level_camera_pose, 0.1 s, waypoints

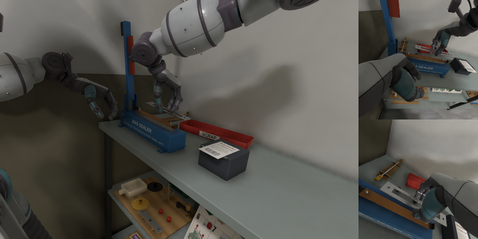R -32 197 793, 1 100 2, 75 -2 66, 31, tips 21 29 153, 33 81 154, 9 81 154. L -256 228 738, 53 70 -47, -58 -11 -81, 30, tips 21 -33 153, 30 -83 155, 6 -83 155. Base. Camera 334, 3 29 96, 99 -10 0
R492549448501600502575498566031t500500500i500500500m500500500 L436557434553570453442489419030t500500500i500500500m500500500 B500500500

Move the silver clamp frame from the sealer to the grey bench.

R517549440501600501575499567016t501512497i499494498m499495498 L436557434553571453442490419031
